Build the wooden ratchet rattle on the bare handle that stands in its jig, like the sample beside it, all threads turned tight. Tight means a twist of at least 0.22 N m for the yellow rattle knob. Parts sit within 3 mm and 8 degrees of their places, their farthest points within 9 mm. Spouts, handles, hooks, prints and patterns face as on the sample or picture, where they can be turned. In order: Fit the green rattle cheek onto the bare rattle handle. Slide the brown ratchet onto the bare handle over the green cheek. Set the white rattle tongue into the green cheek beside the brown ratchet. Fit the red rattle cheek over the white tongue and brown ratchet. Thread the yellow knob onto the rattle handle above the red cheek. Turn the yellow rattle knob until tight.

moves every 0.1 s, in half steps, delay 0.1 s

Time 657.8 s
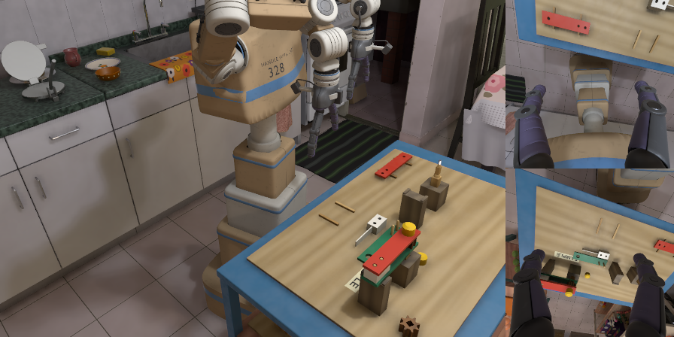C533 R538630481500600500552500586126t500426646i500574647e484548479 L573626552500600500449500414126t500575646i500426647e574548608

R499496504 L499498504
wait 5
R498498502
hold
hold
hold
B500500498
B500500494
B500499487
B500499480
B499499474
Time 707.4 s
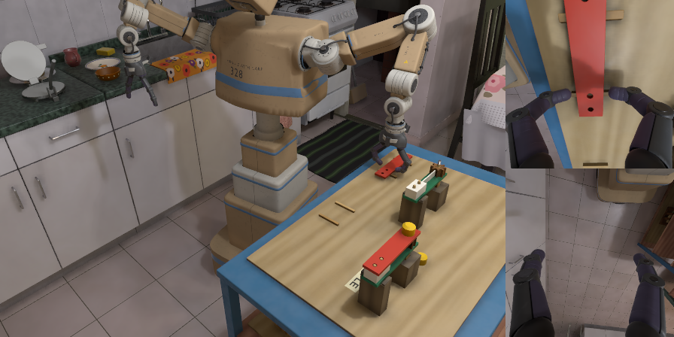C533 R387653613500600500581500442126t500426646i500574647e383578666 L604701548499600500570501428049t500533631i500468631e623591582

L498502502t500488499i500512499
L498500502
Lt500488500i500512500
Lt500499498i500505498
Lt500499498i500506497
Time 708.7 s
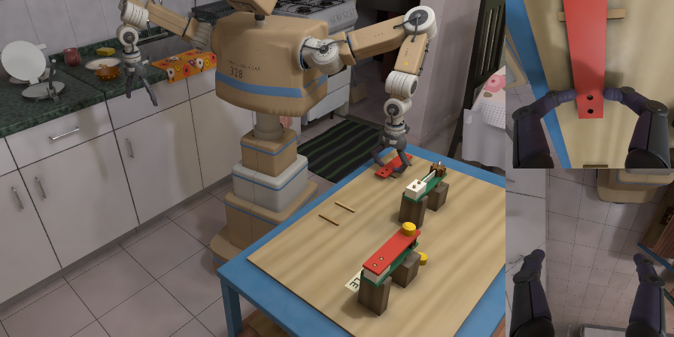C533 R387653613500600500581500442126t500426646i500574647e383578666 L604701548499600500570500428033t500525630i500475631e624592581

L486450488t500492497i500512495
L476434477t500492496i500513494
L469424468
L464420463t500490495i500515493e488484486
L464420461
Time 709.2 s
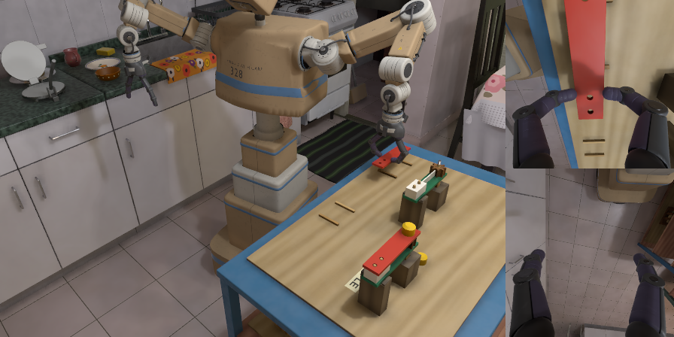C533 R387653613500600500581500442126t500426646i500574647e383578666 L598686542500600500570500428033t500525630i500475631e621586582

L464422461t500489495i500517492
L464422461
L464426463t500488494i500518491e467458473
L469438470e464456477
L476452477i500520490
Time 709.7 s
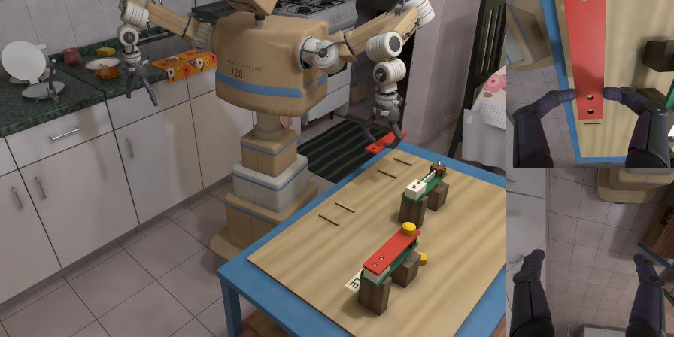C533 R387653613500600500581500442126t500426646i500574647e383578666 L588666531500600500570500428033t500525631i500475631e616579577

L486470486t500487494
Lt500486493i500521489
L500494502500500500500
Lt500485492i500523488
L500498502
Lt500484491i500524487 B502503500
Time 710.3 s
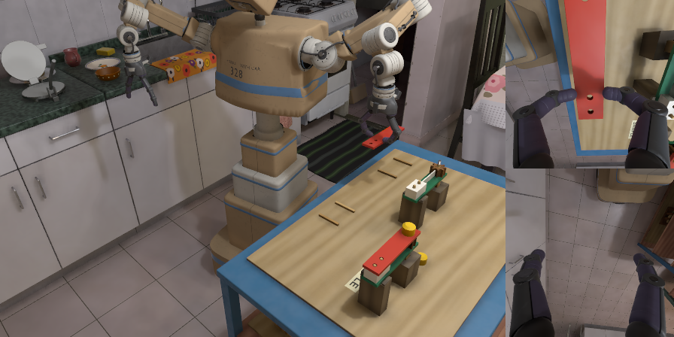C533 R387653613500600500581500442126t500426646i500574647e383578666 L586661529500600500570500428033t500525631i500475631e612575574

B508512500
Lt500483491i500525486 B516525500
B524536500
Lt500482490i500527485 B529543500
B531546500
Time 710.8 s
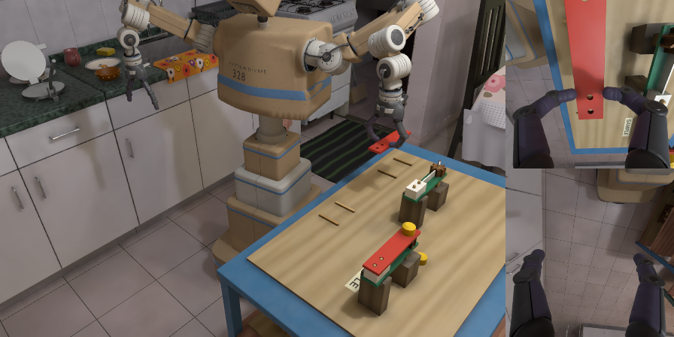C533 R390653603500600500581500441126t500426646i500574647e387578655 L589661518500600500570500428033t500525631i500475631e616575563

Lt500481489i500528483 B529544499
B525538499
B518528500
B510514501
hold
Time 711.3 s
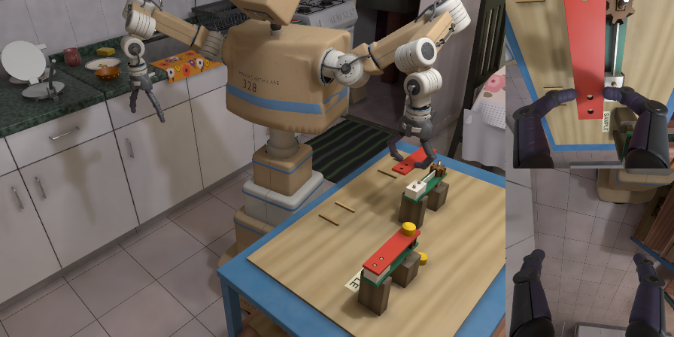C533 R400653578500600501581500441126t500426646i500574647e396578632 L599662493499600500570501428033t500525631i500475631e625575540

hold
hold
hold
hold
hold
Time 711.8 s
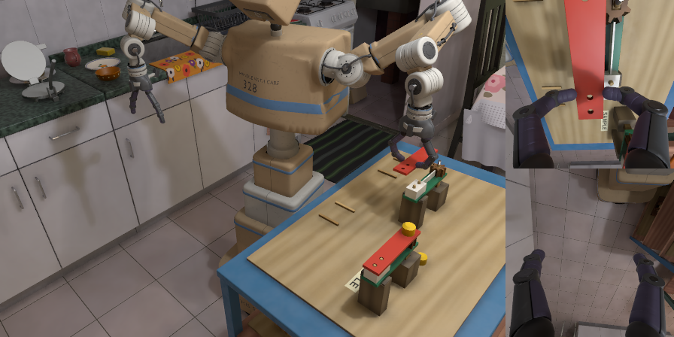C533 R400653578500600500581500441126t500426646i500574647e396578630 L599661493500600500570500428033t500525631i500475631e626575538

L499496504
hold
hold
hold
L506498497t500480488i500530482
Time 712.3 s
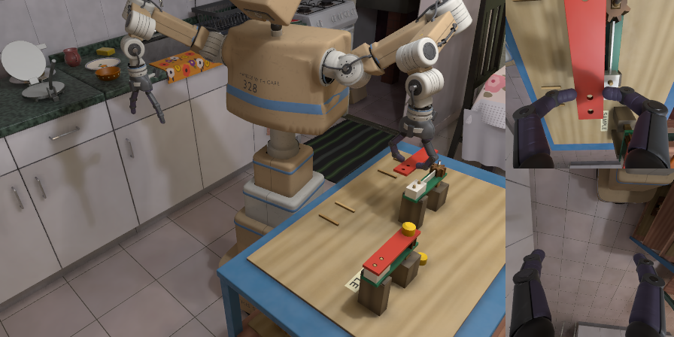C533 R400653577500600500581500441126t500426646i500574647e396578630 L599661492500600500570500428033t500525631i500475631e626575538

L511500492502500498500i500530481
L515500490501500496500t500479487
L518502487501500496500
L520502485501500496500
L518502487501500496500
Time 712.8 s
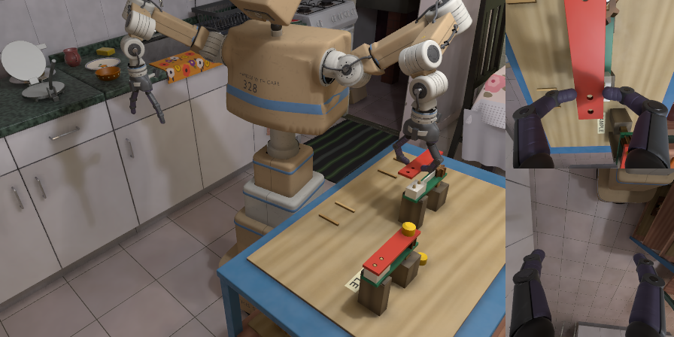C533 R400653577500600500581500442126t500426646i500574647e396578630 L601662490501600501570500428033t500525631i500475631e624575536

L515500490
L509502495500500498500
L506502497500500498500
L502502500
L500506502
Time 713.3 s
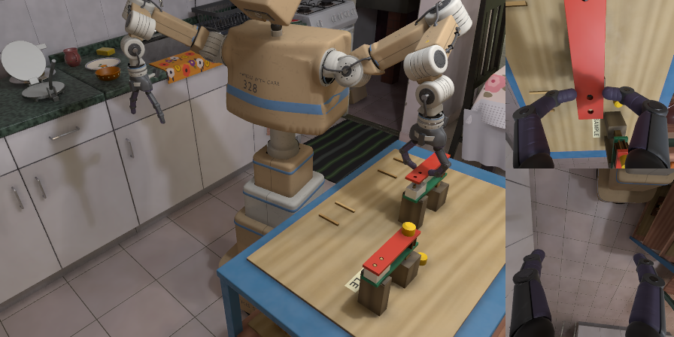C533 R400653577500600500581500442126t500426646i500574647e396578630 L606663486504600502570499428033t500525631i500475631e623575533

L501512504
L500514502
L500514502
L501514504
L499514504
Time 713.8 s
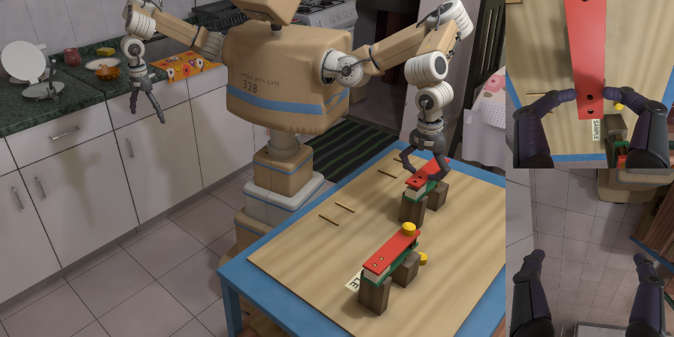C533 R400653577500600500581500442126t500426646i500574647e396578630 L606667486504600502570499428033t500525631i500475631e624577531

L498518502
L498526502
L499528504
L499526504
Lt500479490i500530484
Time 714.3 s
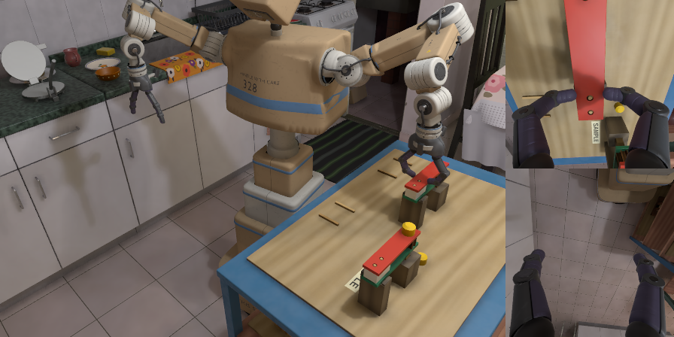C533 R400653578500600500581500442126t500426646i500574647e396578630 L606670486505600501570498428034t500526629i500475629e625579530

L500524502
hold
hold
L500508502t500484494i500524490
L500496502t500494498i500509498
L500494502t500501499i500499500
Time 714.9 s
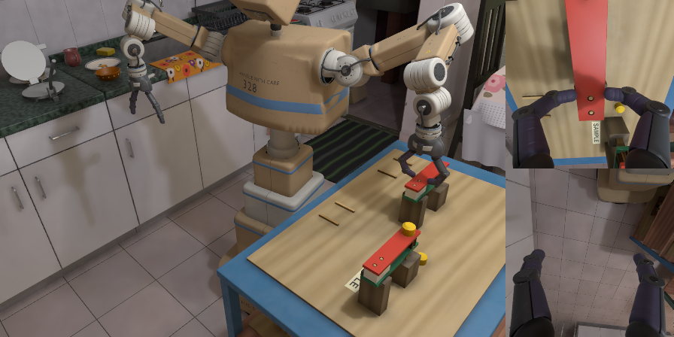C533 R400653578500600500581500441126t500426646i500574647e396578630 L606670486505600502570498428034t500526629i500476629e625579530

Lt500504500i500497500
Lt500506500i500495500
L500492502t500501501i500498501
L499478496i500499501
L495466483i500500501
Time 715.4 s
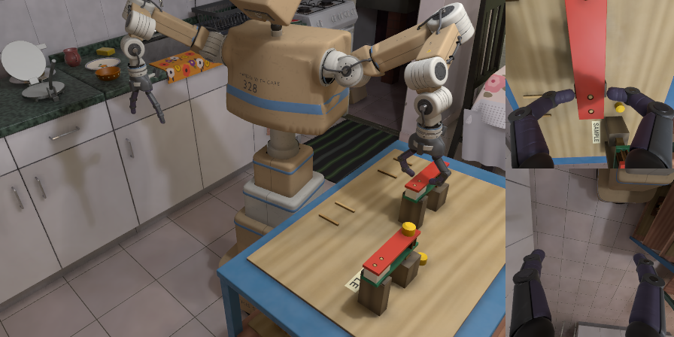C533 R400653577500600500581500442126t500426646i500574647e396578630 L606669486504600502570499428041t500530629i500473629e625579530

L491470453
L484488424498500502500
L480514408499500504500
L481534406i500500501
L482552412496498503500
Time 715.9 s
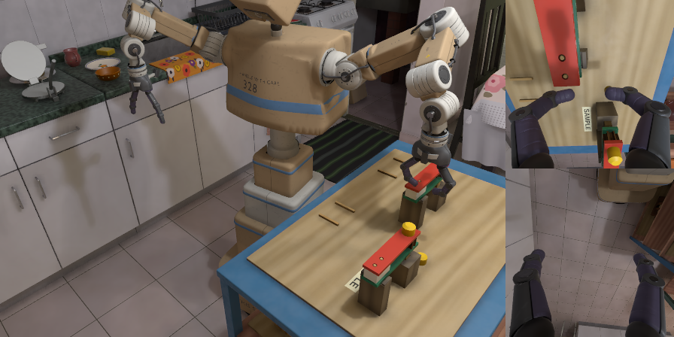C533 R400653577500600500581500442126t500426646i500574647e396578630 L602667468502600503570500428039t500528630i500472630e616579519

L483564416494498503500
L484568424
L487568431496500503500
L491560455
L497548480
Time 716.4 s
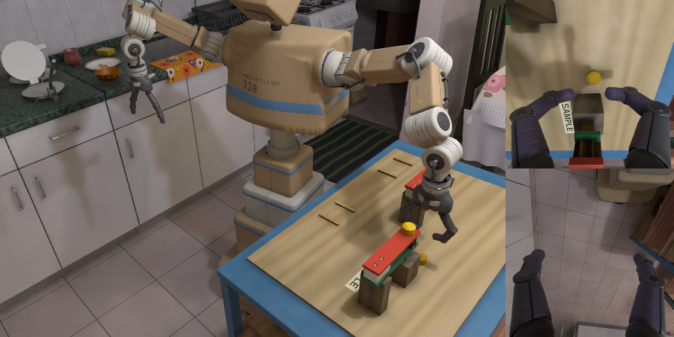C533 R400653577500600500581500442126t500426646i500574647e396578631 L597686447500600502570501429039t500528630i500472631e601590500

L499524496
L500504502496500501500
hold
L498496502
L498498502
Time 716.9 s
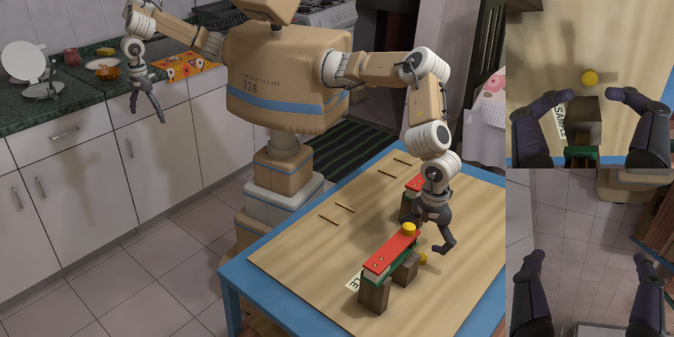C533 R400653578500600500581500441126t500426646i500574647e396578631 L597691445500600500570500429039t500528630i500472631e599595497

L500506502
L500516502
L499526504
L499532504
L501538504
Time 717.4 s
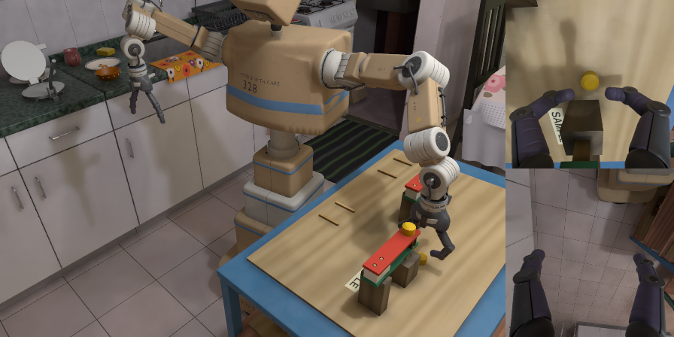C533 R400653577500600500581500442126t500426646i500574647e396578631 L597696445500600500570500429039t500528630i500472631e599597496

L500538502t500494501i500506500
L498526502t500488501i500512500
L501510504t500489500i500512500
L501500504t500492500i500505500
Lt500502498i500505497
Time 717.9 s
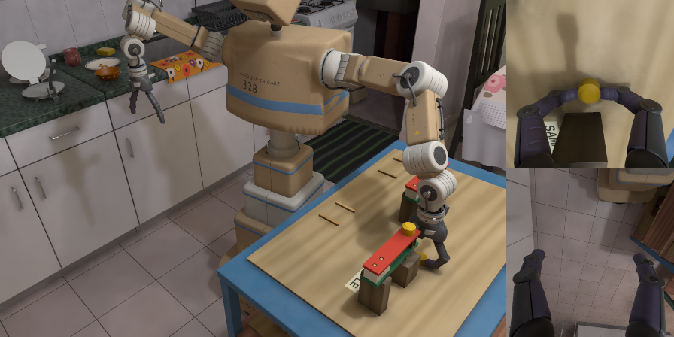C533 R400653577500600500581500442126t500426646i500574647e396578631 L597703445500600500570500429025t500520631i500478632e598602495

Lt500499496i500512492
Lt500496495i500517490
Lt500496498i500509496
Lt500493498i500510496
hold
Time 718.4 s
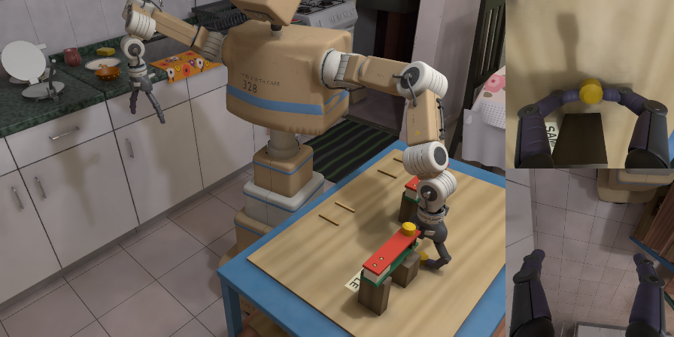C533 R400653577500600500581500442126t500426646i500574647e396578631 L597704445500600500570500429024t500522629i500481630e598603495

Li500511496
hold
L500492502t500493497i500513494
L501472504500498500500
L504446510500494500500
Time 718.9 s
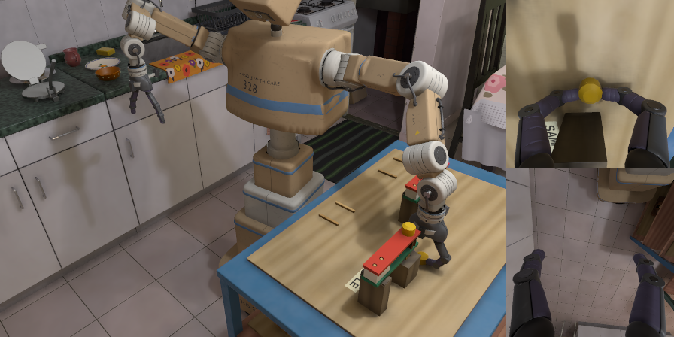C533 R400653577500600500581500442126t500426646i500574647e396578631 L597703445500600500570500429024t500521629i500481631e598602495

L512426526500480500500i500514493
L521418545500462500500t500492497
L529420558500450498500t500491497i500516492
L534424564500446498500
L534426566502442500500t500491496e551470557
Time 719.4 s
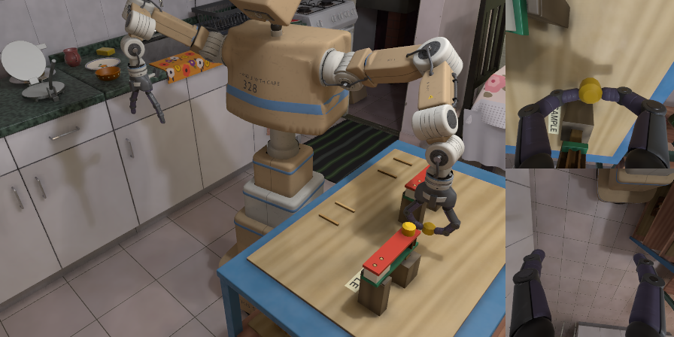C533 R400653577500600500581500442126t500426646i500574647e396578631 L602683454500600499589499454024t500521629i500481631e609592504

L534428566502442500500e531454556
L537428569502438498500e520442562
L540436573504436497500e516446564
L542448578504432497500e516452566
L545462582502428498500e521468570
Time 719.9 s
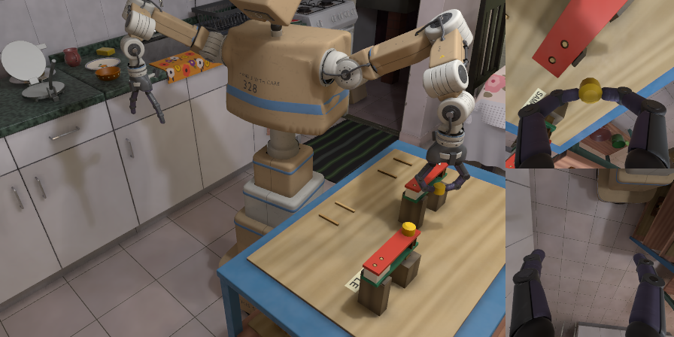C533 R400653577500600500581500441126t500426646i500574647e396578630 L612666472501600499600499509024t500521629i500481631e621581522

L545478582502426500500e523480569
L545488582502424500500e517482568
L543494582504426499500e516488566
L541496579504430499500
L532498562502444500500
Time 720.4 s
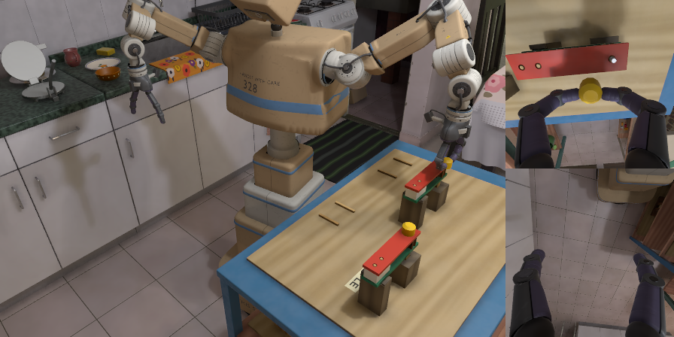C533 R400653577500600500581500441126t500426646i500574647e396578630 L625662493502600501571498571024t500521629i500481631e627575543

L525498545502458500500
L512498522502480500500
L503498508
hold
hold
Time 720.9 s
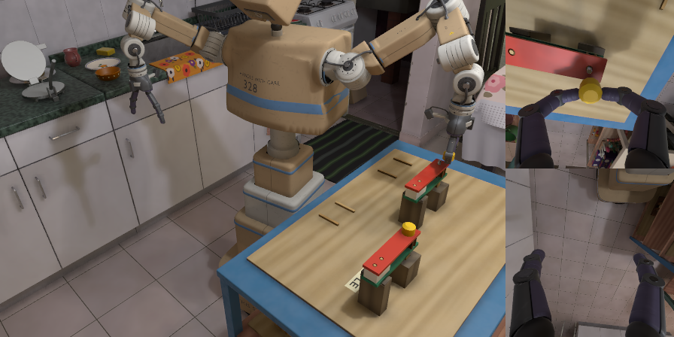C533 R400653577500600500581500441126t500426646i500574647e396578630 L629662501501600503551497586024t500521629i500481631e630576551

L493498507498500500500
L486500512
L482500515496500501500
L484500513
L487502510498500500500
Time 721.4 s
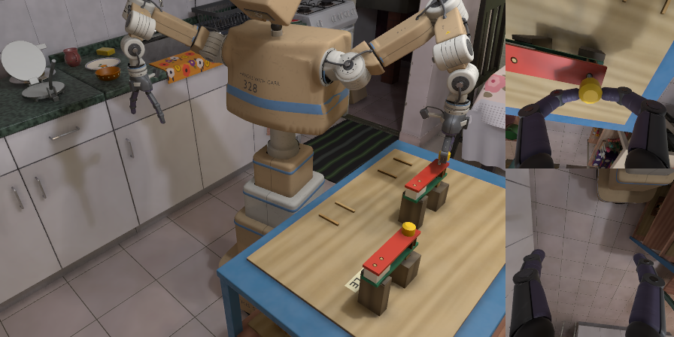C533 R400653577500600500581500442126t500426646i500574647e396578630 L626663503501600501551499586024t500521629i500481631e630576554

L493504505
L497508505t500491497i500516491
L499512504
L500510502
L500508502
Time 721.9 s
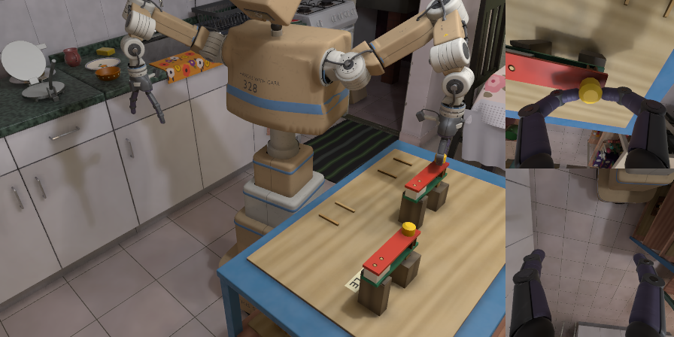C533 R400653577500600500581500442126t500426646i500574647e396578630 L625666503501600500551499586024t500521630i500481631e631577555

hold
hold
hold
L500500502498546500500
L500500502498590500500
L500498502500608500500
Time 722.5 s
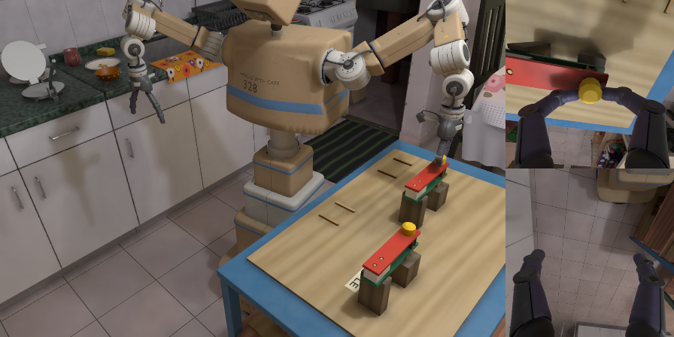C533 R400653577500600500581500442126t500426646i500574647e396578630 L625667503501600500561500579024t500521630i500481631e631578554

L500500502502610500500
L500500502500610500500e502504498
L501498504500608500500
L503500504500608500500e500500498
L503500504500608500500
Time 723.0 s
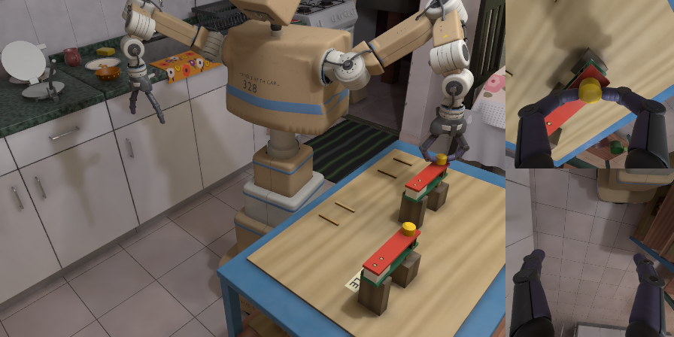C533 R400653578500600500581500442126t500426646i500574647e396578630 L625667503501600500599499489024t500521630i500481631e630576554

L502500502500608500500e502504498
L504500501500608500500e506510497
L504500501500610500500
L504500501500612500500
L506500501500610498500t500493497i500518490e497496496
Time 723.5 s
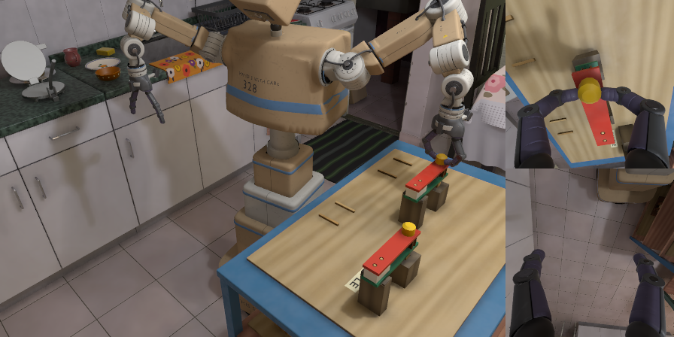C533 R400653578500600500581500442126t500426646i500574647e396578630 L624667504500600500544500410024t500520630i500480631e630576554

L506500499500608500500e508510499
L506500499500610500500
L506500497500608500500
L504500497500608500500
L504498497500608500500e506510499
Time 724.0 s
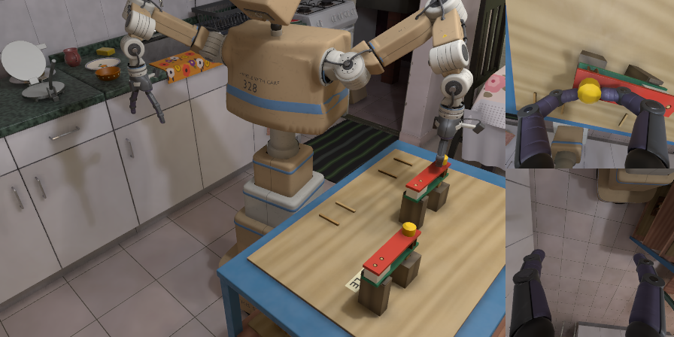C533 R400653578500600500581500442126t500426646i500574647e396578630 L625667504500600500445500416024t500520629i500480631e630576554

L504498497500608500500
L503500495500608500500
L501500496500608500500
L501498496500602500500t500494498i500514493e497494496
L500498498500578500500t500498499i500505498
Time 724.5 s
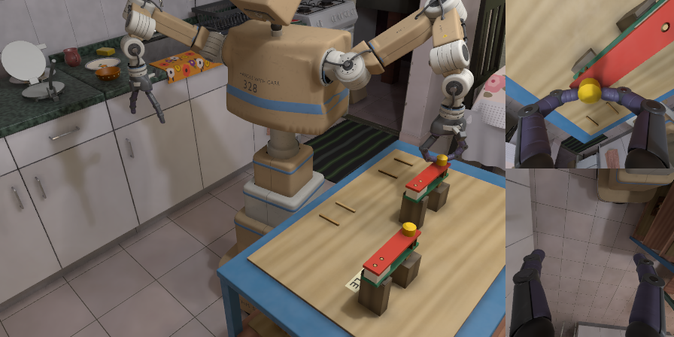C533 R400653578500600500581500441126t500426646i500574647e396578630 L625667504500600500400500502024t500521629i500480631e629575554

L500500498498550500500t500501500i500499500
L500498498498526500500t500503500i500497500
Lt500505500i500495500
Lt500506500i500494499
hold
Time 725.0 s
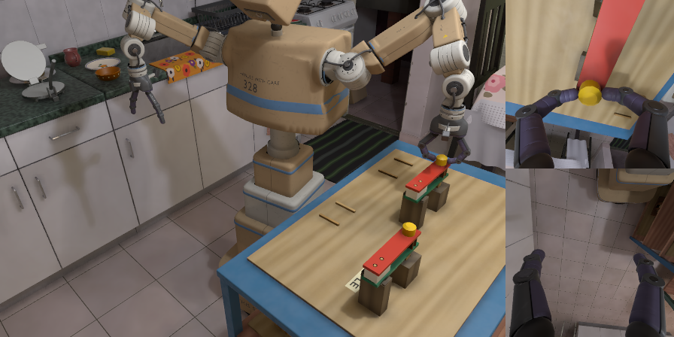C533 R400653577500600500581500441126t500426646i500574647e396578630 L625667503500600500410500543030t500524629i500477631e629575554

L501498504t500501501i500498500
hold
L499498504
hold
L501498504
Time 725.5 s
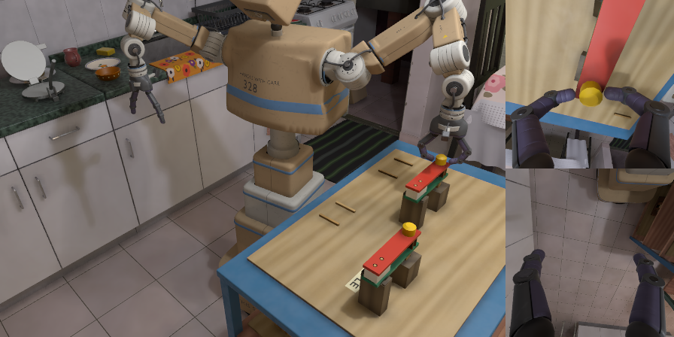C533 R400653577500600500581500442126t500426646i500574647e396578630 L625667503500600500410500543037t500527630i500474631e629575554

hold
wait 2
L500498502500456500500
L500498502500412500500
L498496502500398500500
L498496502500394500500
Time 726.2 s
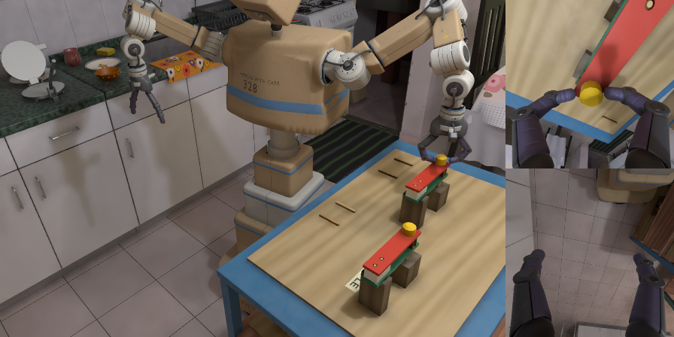C533 R400653577500600500581500442126t500426646i500574647e396578630 L625667504500600500402500522037t500527630i500474631e630576554

L500498502500394500500
L500498502500394500500
L499496504500394500500
L498496502500396500500
L500498502500394498500
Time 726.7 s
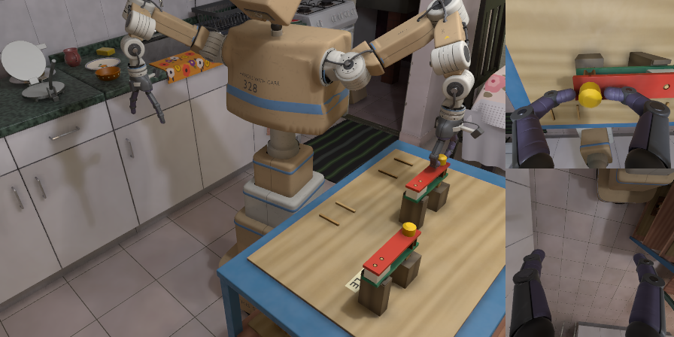C533 R400653577500600500581500442126t500426646i500574647e396578630 L625667503500600500435500424037t500527630i500474631e632578554

L500498502500396498500e510516498
L499496504498396500500
L500496502498396500500e500500500
L500496502500394500500e493490497
L498496502500394500500
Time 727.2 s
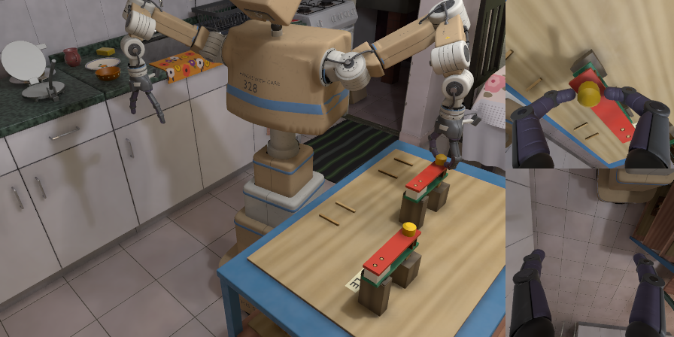C533 R400653577500600500581500441126t500426646i500574647e396578630 L625667503501600500529499404037t500527630i500474631e633581555

L498498502500394500500
L501498504500394500500
L501496504498396500500e496492499
L500496502498394500500
L500498502500394500500
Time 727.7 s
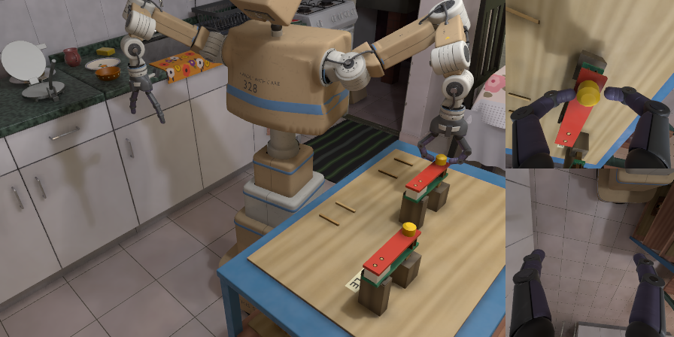C533 R400653577500600500581500442126t500426646i500574647e396578630 L625667503501600500596499471037t500527630i500474631e633580555

L498498502500396500500
L500496502498394500500
L500496502498396500500e494490499
L501498504500396500500
L499496504500396500500
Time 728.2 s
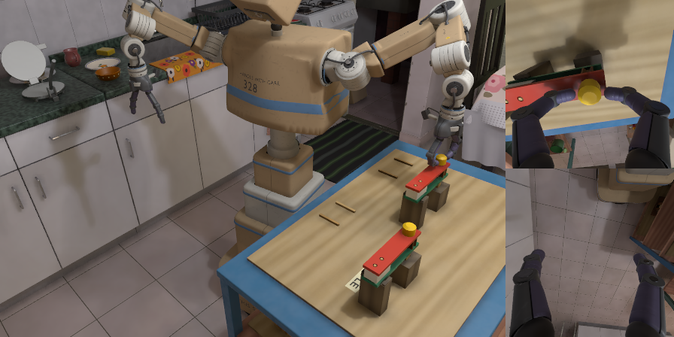C533 R400653577500600500581500442126t500426646i500574647e396578630 L625667503501600500576500565037t500527630i500474631e633581555

L498496502498394500500
L500498502498396500500e500502500
L500498502500394500500e493488497
L501496504500398500500t500494500i500505500
L501496504498422500500
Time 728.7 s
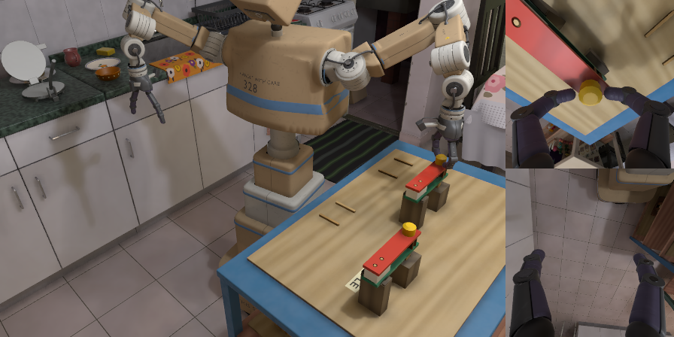C533 R400653577500600500581500441126t500426646i500574647e396578630 L625667503501600500488500599037t500527630i500474631e633580554

L500498502498452500500i500505500
L500496502500478500500t500497500i500505500
L498496502t500503500i500505500
Lt500501498i500503498
Lt500496497i500508496
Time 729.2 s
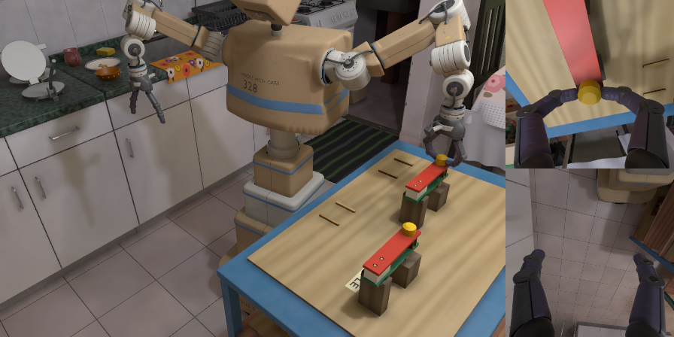C533 R400653577500600500581500441126t500426646i500574647e396578630 L625667504501600500449500586026t500522631i500479631e633581554

Lt500491495i500512493
Lt500491496i500512494
Lt500490496i500514494
L498494500
hold
Li500514493
